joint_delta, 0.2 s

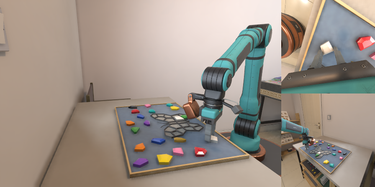R joints -28 9 104 0 67 84, 645 306 26, 0 0 -100, 83 56 0, 37. Camera 1084 787 355, -30 -92 -26, -95 31 0

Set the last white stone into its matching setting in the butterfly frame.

R500497492500512500490
